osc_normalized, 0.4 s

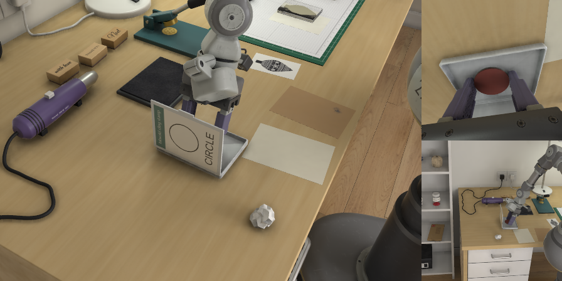R 512 -136 20, 23 23 -95, -70 71 0, 55. Camera 687 418 554, -24 -69 -68, -96 29 5

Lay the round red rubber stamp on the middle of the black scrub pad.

[0.000, 0.002, 0.206, 0.007, -0.006, 0.000, 0.05]
